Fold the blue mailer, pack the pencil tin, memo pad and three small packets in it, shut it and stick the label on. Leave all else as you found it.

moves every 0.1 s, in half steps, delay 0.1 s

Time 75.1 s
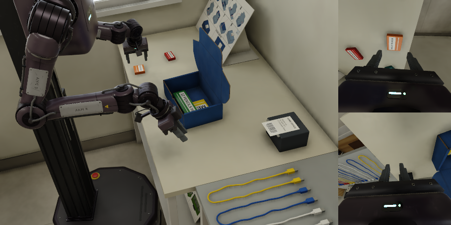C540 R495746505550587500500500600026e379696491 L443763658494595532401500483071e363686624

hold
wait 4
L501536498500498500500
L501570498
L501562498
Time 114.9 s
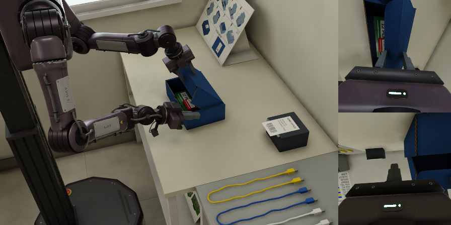C540 R510750535589534530468500595000e413695459 L502739581537592513587460529042e399697601

R500488484 L476546494515500456500e437516528
R499498502 L480548496515500456500e448510517
L483546498514500457500e465506515
L489530499508500472500e494498528
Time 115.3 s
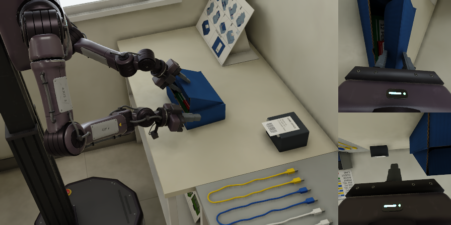C540 R510747530589534530468500595000e413690451 L497749580565573522569432523042e386701607

Le520488543
Le534482548
Le536480547
L497500501499500502512e535480541
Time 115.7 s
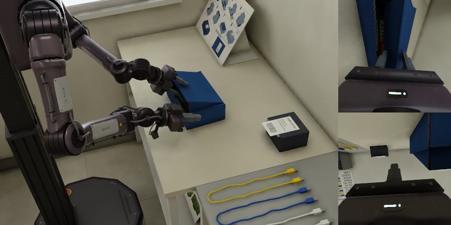C540 R510747530589534530468500595000e413690451 L496751580571567523563426522042e388699615

L494498499495500518500e517490523
L490496497488500539500
L488492496482500550500
L490490497481500551500
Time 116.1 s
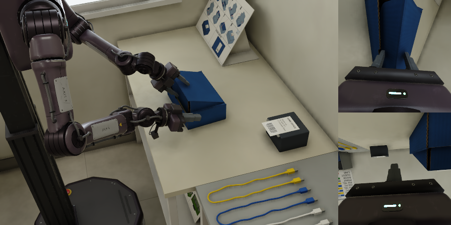C540 R510747530589534530468500595000e413691451 L495751579556580519576440526054e391697620

L489496499483500552500
L487502500484502551500
L483514498485502540500
L481528497489500528500
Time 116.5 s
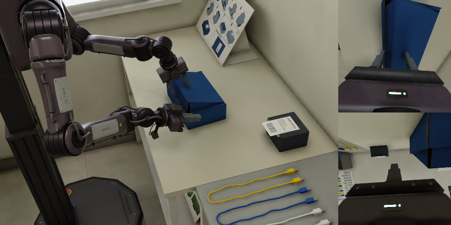C540 R510747530589534530468500595000e413691451 L493750579523597508592476530054e393699603

L484536496493500521500
L489534499495500518500
L494526499496500512500
L497518501
